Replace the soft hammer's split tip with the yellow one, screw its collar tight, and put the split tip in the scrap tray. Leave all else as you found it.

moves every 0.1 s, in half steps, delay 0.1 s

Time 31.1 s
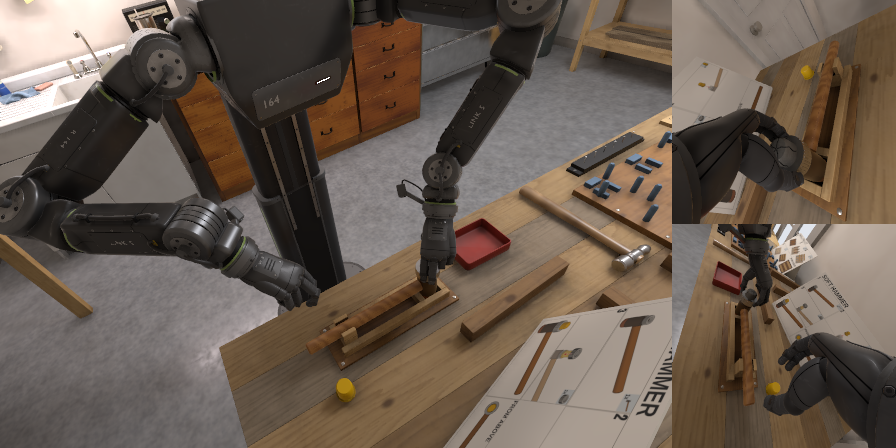C544 R463622332500600500598500480044t513511604i520567605m505567605r492534555l482533550e367575352 L525647359499600499515501599041t512489604i520435605m505435605r492464547l482465543e572548413

L499498508502368498500e475610511
L499500506502368498500e451572463
L493500505502370500500e420480384
L494498503500372498500e391416343
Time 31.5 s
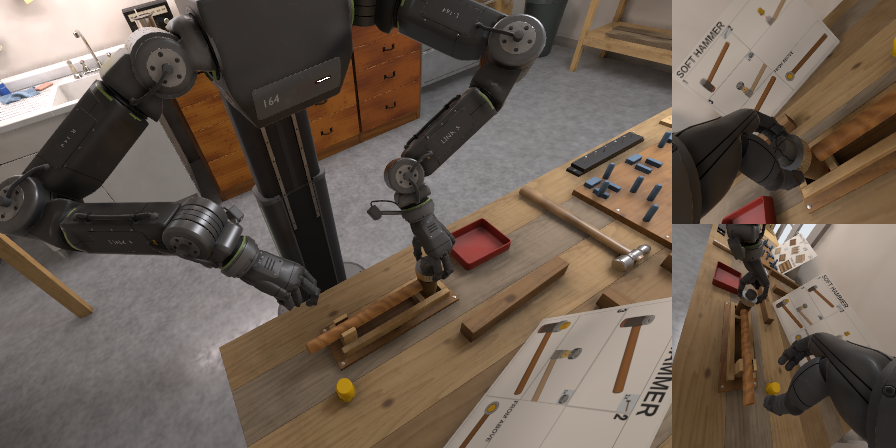C544 R462622332500600500598500480044t513511604i520567605m505567605r492534555l482533550e367575352 L525647360499600501440499580041t513488604i520433605m505435605r492464547l482465543e569566416

L500496502499398494500e398410367
L502496500499440494500t505477495i498515498m501515497
Li498515498
L502496502500494498500
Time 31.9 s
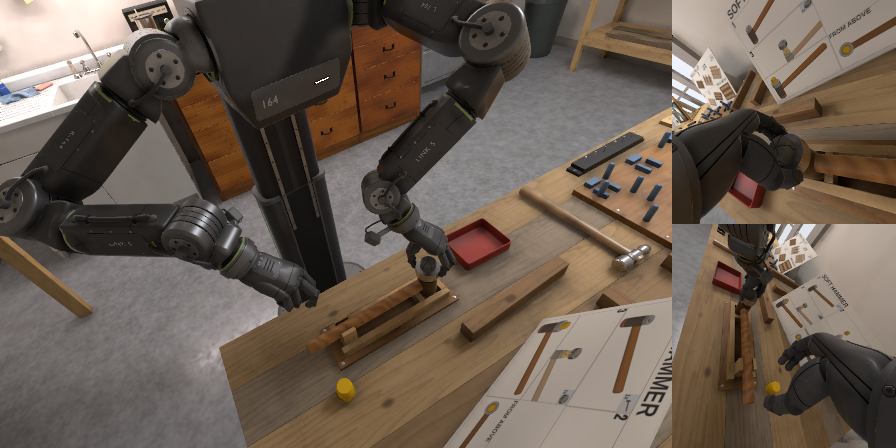C544 R462622332501600500598499480044t513511604i520567605m505567605r492534555l482533550e367575352 L525647360500600500407500537041t512487604i519433605m505434605r492464547l482465543e554554395

Lm500514497
Li499514498m500512497
L500498500t502477495i499512498m500510497
Lt501489499i499506500m500505499
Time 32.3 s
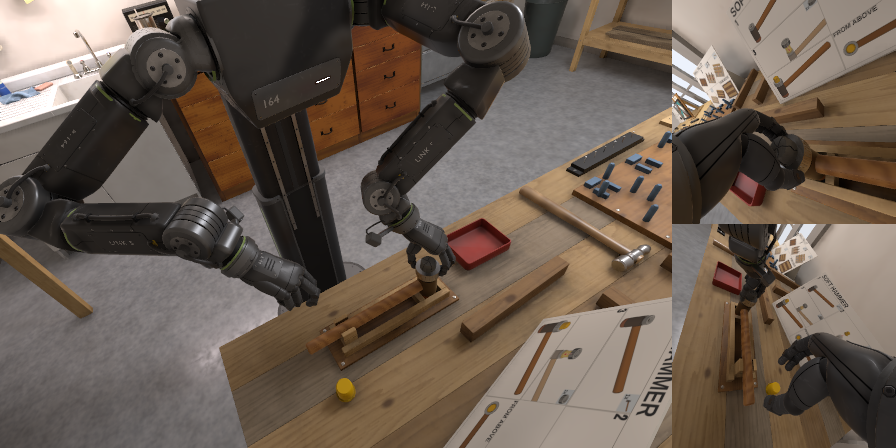C544 R463622332500600500598500480044t513511604i520567605m505567605r492534555l482533550e367575352 L525647360500600500407500536041t514488605i520433605m505435605r492464547l482465543e553554395

L500498500500504500500t501500500i499500500m501500500
L500498502500518500500t500501500i500499500m500499500
L500498502500538500500t500502500i500499500m500499500
L500500502500566500500t500502500i500498500m500498500e538494530
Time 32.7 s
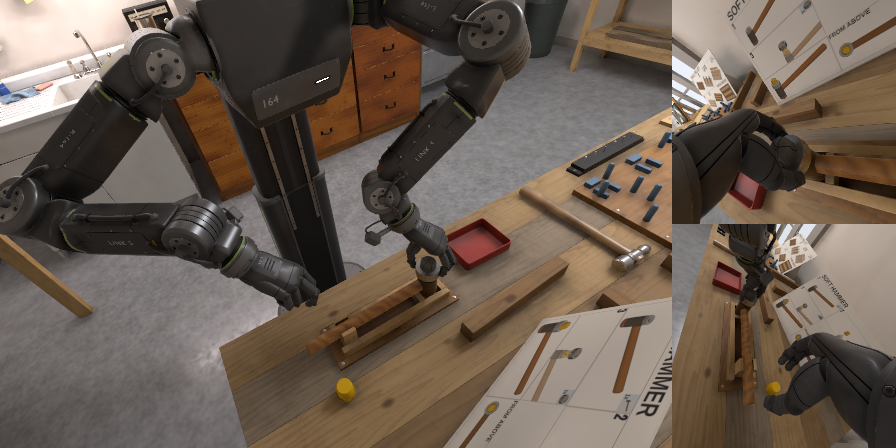C544 R462622332501600500598500480044t513511604i520567605m505567605r492534555l482533550e367575352 L525647360500600500409500542045t514490605i519432605m505433606r492464547l482465543e554554395

L500500502500596500500t500503500i500497500m500497500e558494550
L500500504500618502500t500504500i500496500m500495500r500502502l500501501e577500576
L503498506500630502500t499502500m500497500r500502505l501502503e584510597
L503498506498632502500i501500500r500501504l501503504e581514607
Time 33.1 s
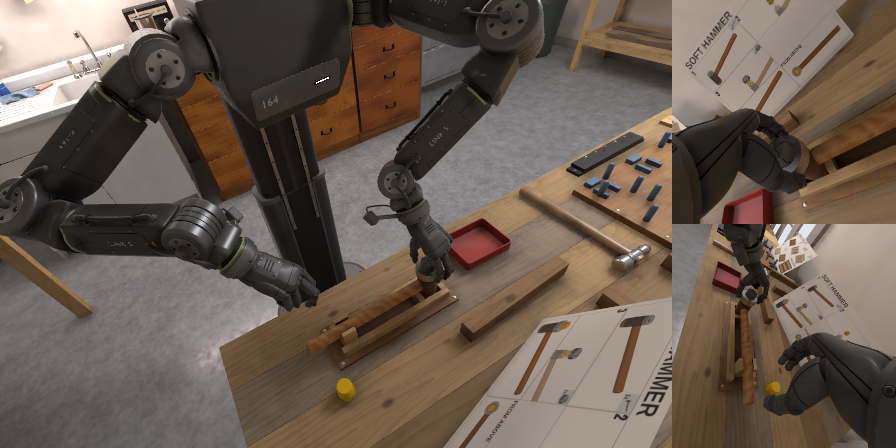C544 R462622332501600500598499480044t513511604i520567605m505567605r492534555l482533550e367575352 L525647360500600501447499585052t513493605i519428606m505429606r492465548l482465544e562553402

L503498506498634500500r500500503l500501504e566508597
L502498504498634500500r500500502l500500503e542494566
L500498500496634502500
L500496498496630504500t500499500r500500502
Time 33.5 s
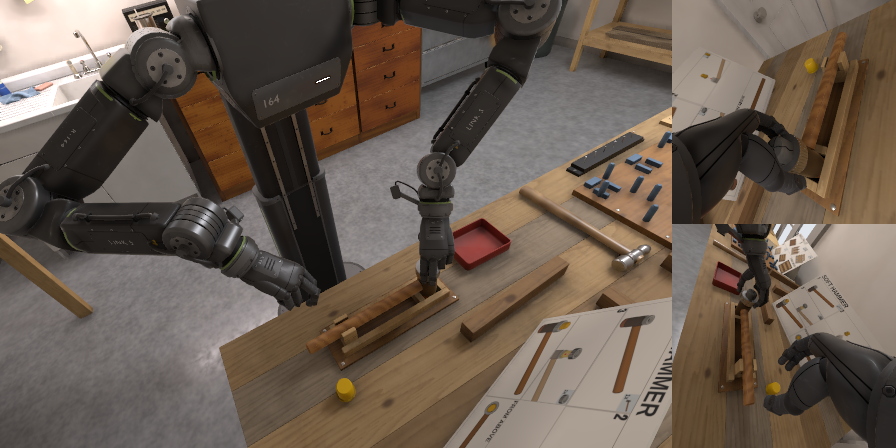C544 R463622332501600500598500480044t513511604i520567605m505567605r492534555l482533550e367575352 L525648360502600502526498597052t513493605i520429606m505428606r492466552l482467548e573554417

Re502504500 L500494496496628504500l500500501e459432428
Re502504500 L502494500498628502500r500500502l500500501e454458431
Re504504500 L503496506502630500500r500500502e460498448
L505498507504632498500e468532463
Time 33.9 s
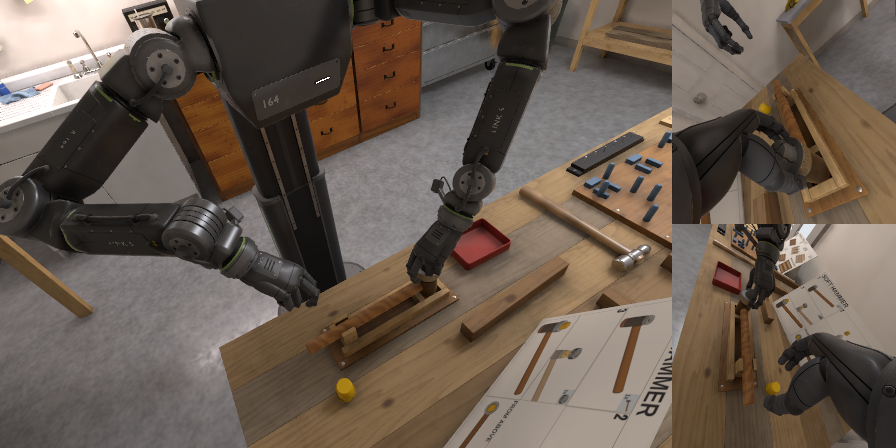C544 R462622332500600500598500480044t513511604i520567605m505567605r492534555l482533550e367576352 L524647359499600498587502549052t513493605i520429606m505428606r492466554l482467549e569544409

L505500506504632498500e469560471
L507502505502632498500e462574470
L506502503502630498500e452572465
L504500502502630496500
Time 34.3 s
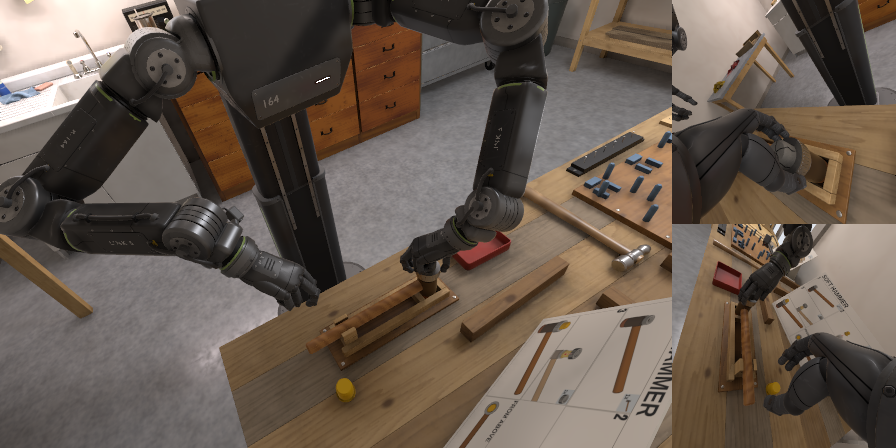C544 R462622332500600500598500480044t513511604i520567605m505567605r492534555l482533550e367576353 L525647360499600499596501471052t513493605i520429606m505428606r492466555l482467550e563552403

L500500502502630496500
L498498500500632498500
L498498502502632498500e417492441
L498498502502632498500e415474441
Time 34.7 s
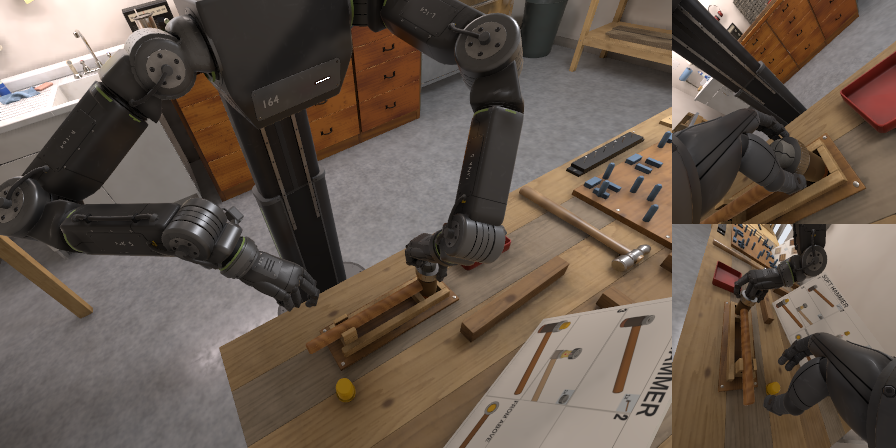C544 R462622332500600500598500480044t513511604i520567605m505567605r492534555l482533550e367576352 L525647360499600499536500407051t513493605i520429606m505428606r492466555l482467550e549558392

L500498502500632498500
L500496502500632498500
L500496502500632500500e470478481
L500498502502634498500e489488493
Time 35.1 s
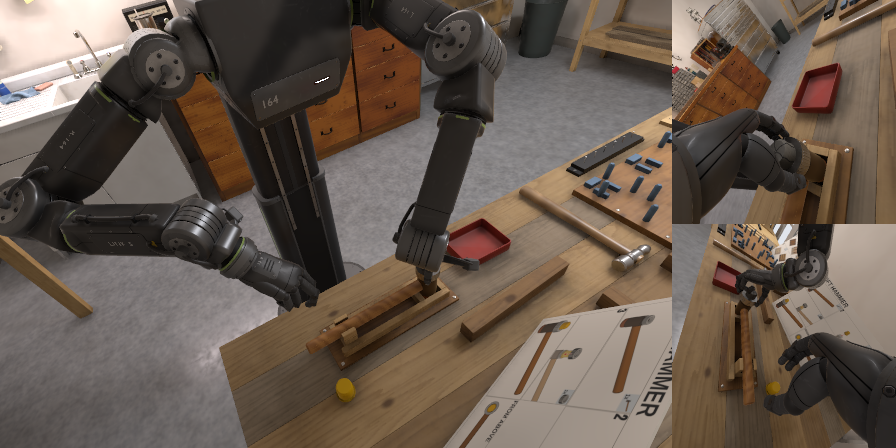C544 R462622332501600500598500480044t513511604i520567605m505567605r492534555l482533550e367576353 L525647360500600500467499405051t513493605i520429606m505428606r492466555l482467550e540553386

L500500502500634498500e506496501
L498500502500634500500e521496510
L498498502500632500500e528492513
L498498502500632500500
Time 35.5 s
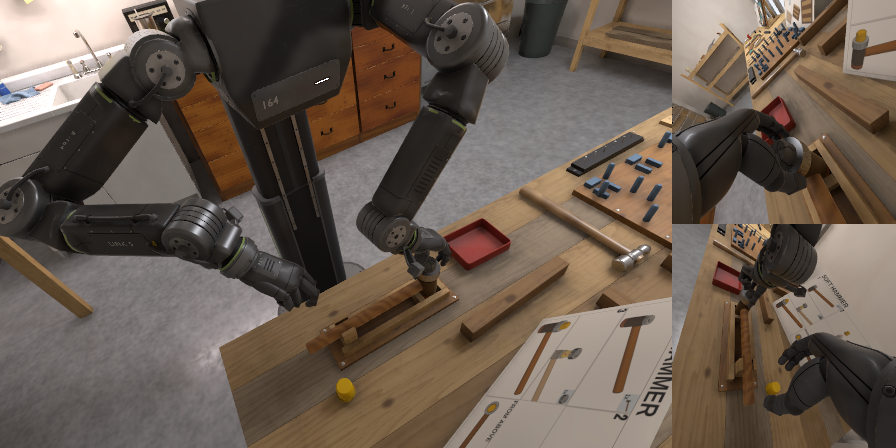C544 R462622332501600500598500480044t513511604i520567605m505567605r492534555l482533550e367576352 L526647360500600501409500459052t513493605i520429606m505428606r492466555l482467550e541551386

L498498502498632500500e525472511
L498500502500632500500e543480523
L496500504500632502500e574502548
L497500506500608502500e579512555
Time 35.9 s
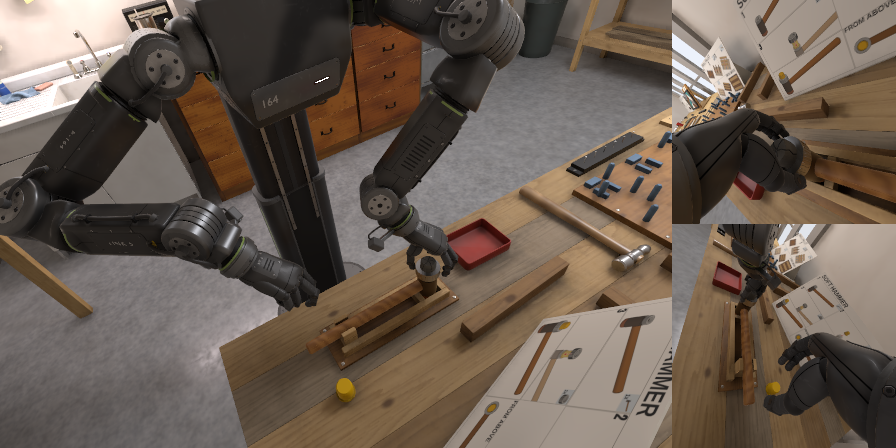C544 R462622332501600500598499480044t513511604i520567605m505567605r492534555l482533550e367576352 L525647360500600501407500538052t513493605i520429606m505428606r492466555l482467550e546547389

L499498506498566502500
hold
L498498502498506500500
hold
